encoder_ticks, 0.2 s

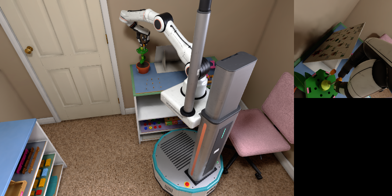R joints -9 49 54 -73 118 81, 732 -25 1054, 0 -2 -100, -33 -94 2, 2, tips 22 49 177, 23 82 179, 9 64 92, -14 60 81, -31 58 74. Torso joints 576. Base. Camera -574 730 1766, 64 -37 -67, -53 -85 -4
1943,2608,2660,1217,3390,2971,2,22,49,177,23,82,179,9,64,92,-14,60,81,-31,58,74,576,0,0,2048

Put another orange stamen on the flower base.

1943,2608,2660,1217,3390,2971,9,22,45,177,22,88,179,9,63,96,-14,59,85,-31,57,76,576,0,0,2048
